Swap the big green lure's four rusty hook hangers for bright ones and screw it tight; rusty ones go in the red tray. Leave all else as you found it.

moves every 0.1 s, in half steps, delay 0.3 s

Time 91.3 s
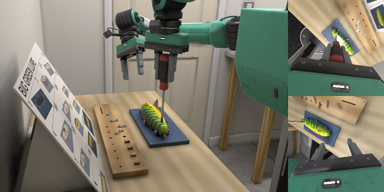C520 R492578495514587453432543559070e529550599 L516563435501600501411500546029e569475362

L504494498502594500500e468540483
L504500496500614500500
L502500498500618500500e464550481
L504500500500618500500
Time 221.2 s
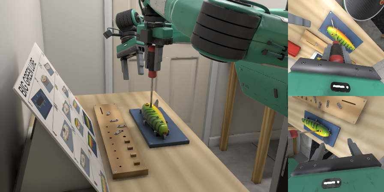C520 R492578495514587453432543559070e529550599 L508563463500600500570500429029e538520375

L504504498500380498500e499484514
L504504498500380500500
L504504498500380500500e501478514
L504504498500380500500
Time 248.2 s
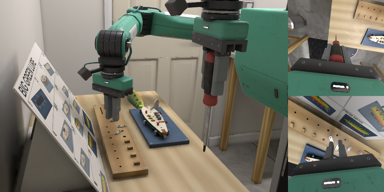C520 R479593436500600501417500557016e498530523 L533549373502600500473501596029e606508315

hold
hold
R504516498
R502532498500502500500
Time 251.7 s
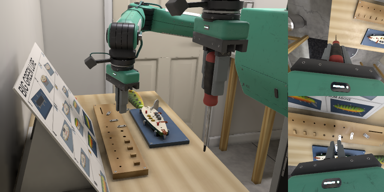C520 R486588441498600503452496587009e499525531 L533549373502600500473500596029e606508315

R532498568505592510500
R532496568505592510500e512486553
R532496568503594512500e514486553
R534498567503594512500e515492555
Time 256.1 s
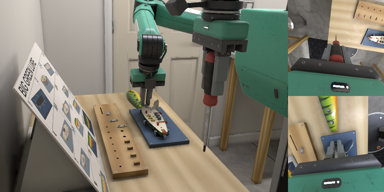C520 R503598480495598520597500526009e504521558 L533549373502600500473501596029e606508315

R502494498
R502486498
R502476498
R504464498
R504468500
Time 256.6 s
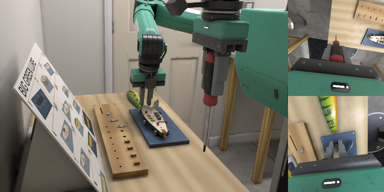C520 R503598480495598520597499526015e505521558 L533549373502600500473501596029e606508315

R504484500
hold
hold
R507496493498514502500e500498498
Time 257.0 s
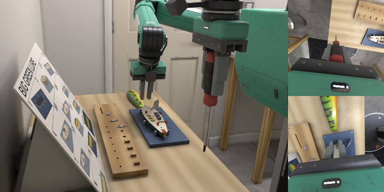C520 R503592480495598519597500526015e505518559 L533549373502600500473500596029e606508315

R513494487494534502500e500496496
R522490478491556507500
R528488472489574509500
R532488469489584507500
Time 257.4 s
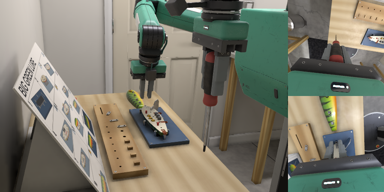C520 R503591479496598519598500522015e506518559 L533549373502600500473501596029e606508315

R531492467487588507500e499496492
R532500469489588507500e499494488
R532506469488588505500
R531512467488586503500
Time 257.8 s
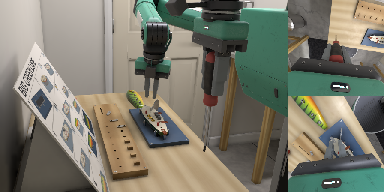C520 R508589475498599514598505479015e505516557 L533549373502600500473501596029e607508315

R528516470488582501500
R522512476492564501500
R517508485494542500500e498506498
R509504491498520500500e500500498
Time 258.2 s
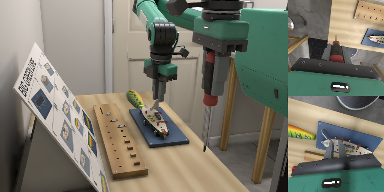C520 R514590467500600505557504418015e505515554 L533549373502600500473500596029e606508315

hold
R502500500500500500500
hold
R504504500
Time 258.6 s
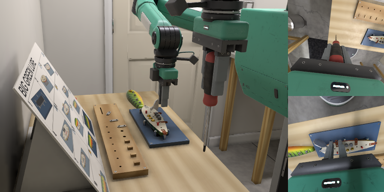C520 R517592464501600501527500404015e504515552 L533549373502600500473501596029e606508315

R504522498
R504538498
R502536498
R502522498
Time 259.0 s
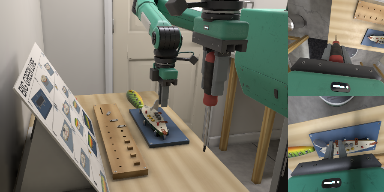C520 R517593464501600501526500403015e504515552 L533549373502600500473501596029e606508315

R502510498
R502506500
hold
hold
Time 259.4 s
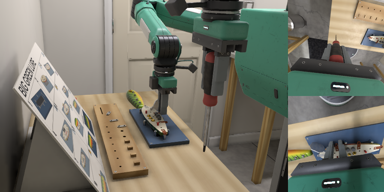C520 R517599464501600501526501404015e503519551 L533549373502600500473501596029e606508315

hold
R502500498500500500495
hold
R504498498500500500497
hold
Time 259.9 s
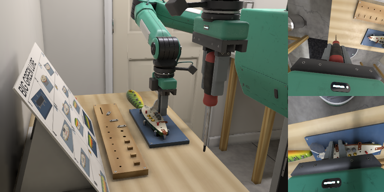C520 R517600464501600501526501404015e503519551 L533549373502600500473501596029e606508315

R504500498500500500497
hold
R502498500
R502496500
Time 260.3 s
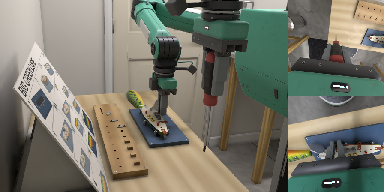C520 R517600464501600501526500403010e503519551 L533549373502600500473501596029e606508315

R502494498
R504492498
R504492498
hold
R502498500
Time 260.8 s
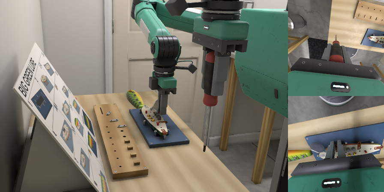C520 R517599464501600501526500404010e503519551 L533549373502600500473501596029e606508315

hold
hold
R504480498
R498462500500496500500
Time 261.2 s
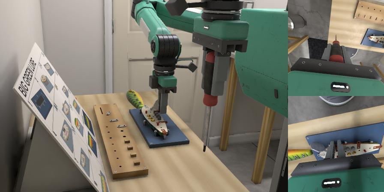C520 R517598464501600501526500404010e503519551 L533549373502600500473500596029e606508315

R470458506500472500500
R439466515500444500500
R414482523500424500500e507514542
R402498528500414500500e505524538
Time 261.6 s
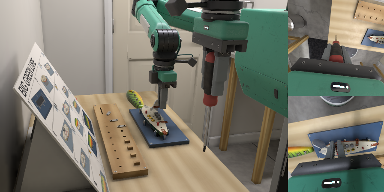C520 R517594464501600501527500404010e504517552 L533549373502600500473500596029e606508315

R400506528500410502500e502530530
R400504526498408502500e502530522
R400504528500408502500e501524516
R400504528500408502500e498522506
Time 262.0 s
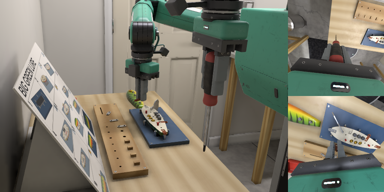C520 R500590469502600501571499430010e505518559 L533549373502600500473501596029e606508315

R400502526500408502500
R402504526500410502500
R400504528500410502500
R400504528500408502500
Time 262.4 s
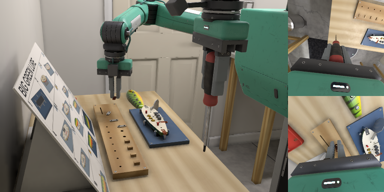C520 R474591476501600500600499500010e506523563 L533549373502600500473500596029e607508315

R400504526500408502500
R400504524500408502500
R406510524500412502500
R416516523500422502500
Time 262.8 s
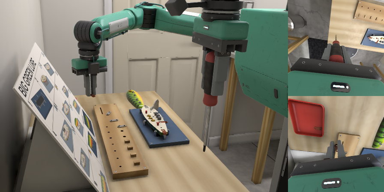C520 R452592483501600500578499563010e504527561 L533549373502600500473501596029e607508315

R451528514500452502500
R484532503e492520475
R502522496
hold
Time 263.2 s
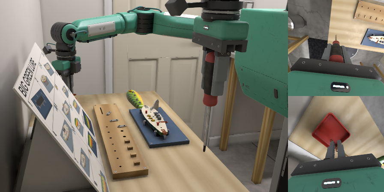C520 R434595489502600500533499594010e502532553 L533549373502600500473501596029e607508315

hold
hold
R504518500
R504536500
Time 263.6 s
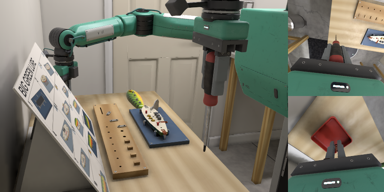C520 R432599489501600500526500597010e501533552 L533549373502600500473500596029e607508315

R504534500
R504520498
R504508498500498502500
hold
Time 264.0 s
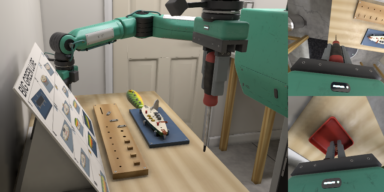C520 R432604489501600500526500596010e501535552 L533549373502600500473501596029e607508315

hold
hold
R502498500500500500505
hold
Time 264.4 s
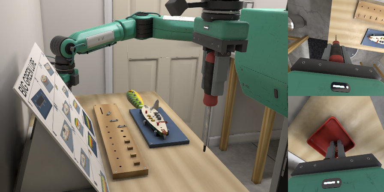C520 R432606489500600500525500597010e501536552 L533549373502600500473500596029e607508315

R504498498
hold
R504488498
R504470500
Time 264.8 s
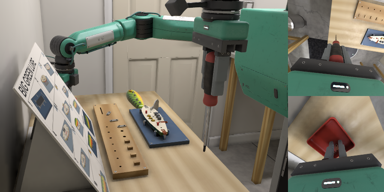C520 R432606489500600500525500597015e501536552 L533549373502600500473501596029e607508315

R517454491500494500500
R544446476500486500500
R571456462502476500500
R588474451502468500500
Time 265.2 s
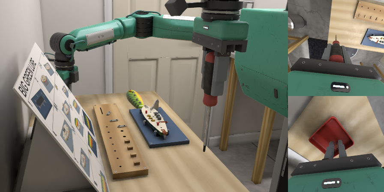C520 R432602489500600500525500597015e501535552 L533549373502600500473501596029e607508315

R594490442500466498500
R591494434500466498500e497496484
R588496428500464500500e494494472
R584494423500464500500
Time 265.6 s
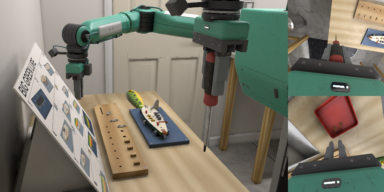C520 R445595482500600501509499600015e502530555 L533549373502600500473500596029e607508315

R580494419500464498500
R573494416500466498500
R557506435500474498500
R531524465500486500500
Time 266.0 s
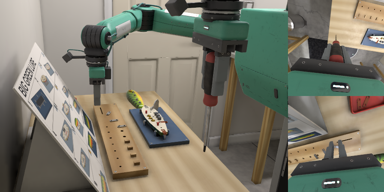C520 R463594466500600501482499598015e501528551 L533549373502600500473501596029e607508315

R513528489
hold
hold
R502498500500500500500
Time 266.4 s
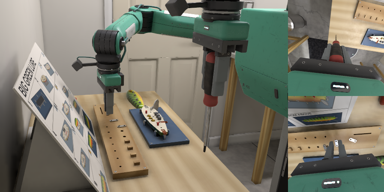C520 R474595453500600501464499593015e499529541 L533549373502600500473500596029e606508315

hold
R502500500500508500500
R504500500500524500500
R506500500500548500500
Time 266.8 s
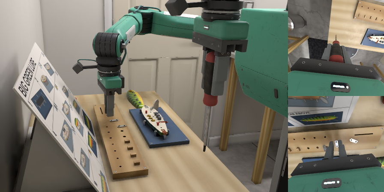C520 R475597453500600501464499593015e499530541 L533549373502600500473500596029e606508315

R508498501500574500500e500496498
R510498501500590500500
R512498501500594500500
R512502503500594500500
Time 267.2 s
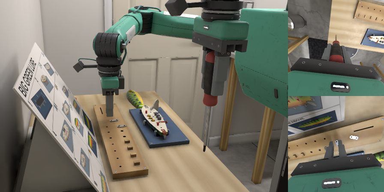C520 R475597453501600501489499599015e499530541 L533549373502600500473501596029e607508315

R510500503500596500500
R510500501500596500500e500498498
R510500501500596500500e500496498
R510498501500594500500e500498498
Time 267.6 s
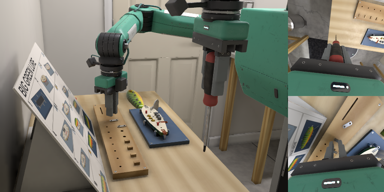C520 R477597454501600501556499583015e500528542 L533549373502600500473500596029e607508315

R510498501500596500500e500498500
R512500501500596500500e500498498
R512500503500596500500e500498500
R510500503500596500500e500500500
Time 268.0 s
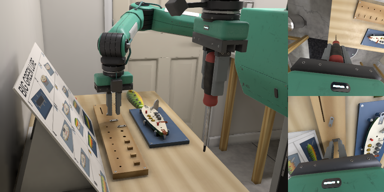C520 R478597454501600500597499525015e500526543 L533549373502600500473501596029e607508315

R510498501500594500500e500500498
R510498501500594500500e502494502
R510498501500594502500e502494502
R508500501500580500500
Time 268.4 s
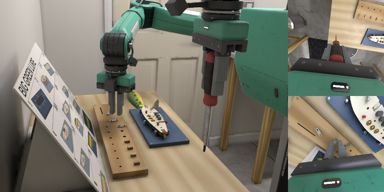C520 R480597455501600500593499463015e500524543 L533549373502600500473501596029e607508315

R506500500500558500500
R504500500502534500500
hold
R504498500500502500500
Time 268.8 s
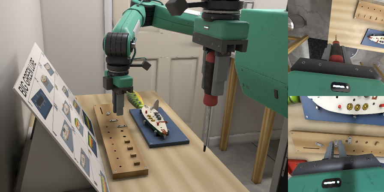C520 R481597455501600500545500411015e501522544 L533549373502600500473500596029e607508315

hold
hold
R504518498
R504534498
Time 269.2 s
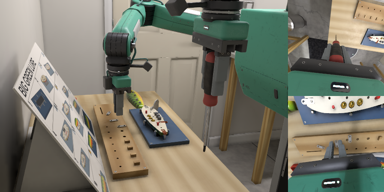C520 R482597455501600500536500407015e501522544 L533549373502600500473500596029e606508315

R504530500
R502516500
hold
R504502498
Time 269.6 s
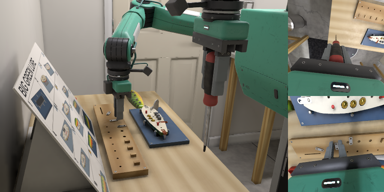C520 R482602455501600500536500407015e500524544 L533549373502600500473501596029e606508315

hold
hold
R502500500500500500494
hold
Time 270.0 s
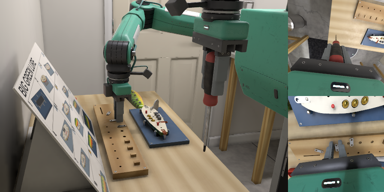C520 R482603456501600500536500407015e500525543 L533549373502600500473501596029e607508315

R502500500500500500497
hold
R502498498500500500497
R504488498
R504478498
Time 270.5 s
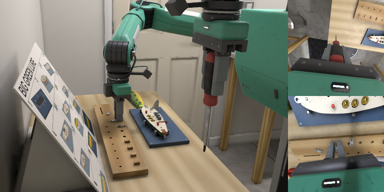C520 R482603456501600500536500407009e500525543 L533549373502600500473501596029e607508315

R504482500
hold
hold
hold
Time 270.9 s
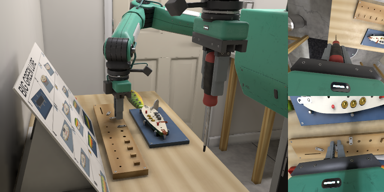C520 R482600455501600500536500407009e500524544 L533549373502600500473501596029e606508315

R502500498
R502496498
R502482500
R506466500
R524450504502502498500
R545442508502504494500
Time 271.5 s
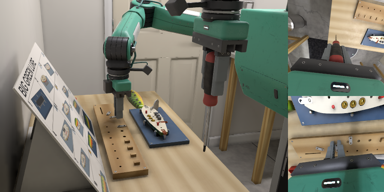C520 R482600455501600500536500407009e501524544 L533549373502600500473501596029e606508315

R570458516503506492500e508478519
R588482521505506490500e506488520
R598494522505506488500e504498520
R598496522505508486500e504502520
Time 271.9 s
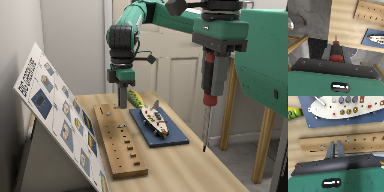C520 R486590456503600501535499406009e502519546 L533549373502600500473500596029e607508315

R594504522505508486500e503504514
R586514519505506488500e499514512
R553524510e496520504
R520530502
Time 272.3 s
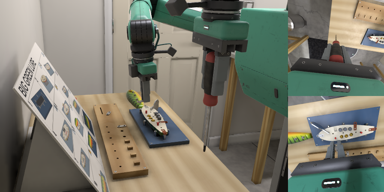C520 R503588460510599503531500405009e503516550 L533549373502600500473500596029e606508315

R504520500
R502506498
hold
hold
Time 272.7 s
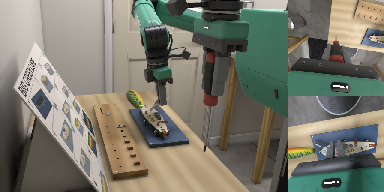C520 R517592464517598505528500404009e503517551 L533549373502600500473501596029e606508315

R504510500500502500500
R504522500
R504522498
R504516498
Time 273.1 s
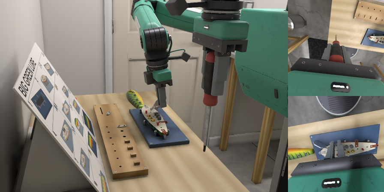C520 R517593464517598505528500404009e503518551 L533549373502600500473501596029e606508315

R502508500
R502506500
hold
R504502496
